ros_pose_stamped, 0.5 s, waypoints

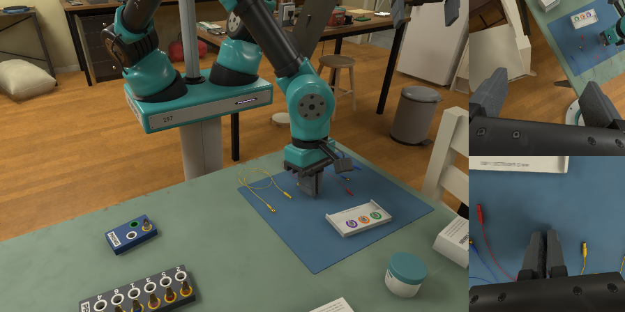R 676 -15 818, 16 2 -99, 12 -99 -1, 6. L 609 307 1110, 56 -34 -76, -57 -82 -6, 94. Camera 1085 -400 1251, -75 38 -55, 46 89 -2
right_pose: {position: {x: 0.6756, y: -0.0151, z: 0.8178}, orientation: {x: -0.995, y: -0.059, z: -0.079, w: 0.008}}
right_gripper: {position: 0.0065}
left_pose: {position: {x: 0.6088, y: 0.3070, z: 1.1097}, orientation: {x: 0.891, y: -0.292, z: 0.339, w: 0.080}}
left_gripper: {position: 0.0940}

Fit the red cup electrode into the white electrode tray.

right_pose: {position: {x: 0.6773, y: -0.0139, z: 0.8283}, orientation: {x: -0.993, y: -0.083, z: -0.078, w: 0.010}}
right_gripper: {position: 0.0001}
